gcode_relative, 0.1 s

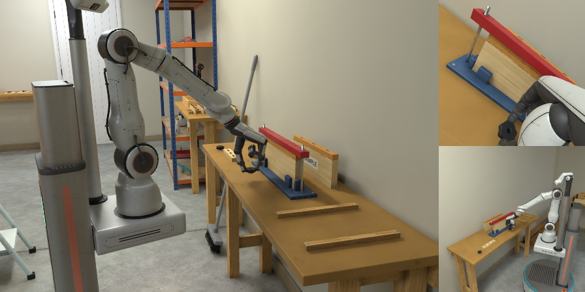R 520 23 57, 0 0 -100, 97 -24 0, 18, tips 21 37 176, 22 92 178, 9 62 92, -14 58 82, -31 59 74. Base. Camera -255 -1187 511, 45 86 -25, 88 -47 -2

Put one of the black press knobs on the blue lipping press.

G91 G1 X-2.6 Y-5.5 Z19.2 A-0.1 B-0.1 C2.2 S3.2
M100 (middle) 0.1 1.1 -1.5
M100 (ring) 0.4 1.7 -1.3
M100 (little) -0.5 1.0 -1.7
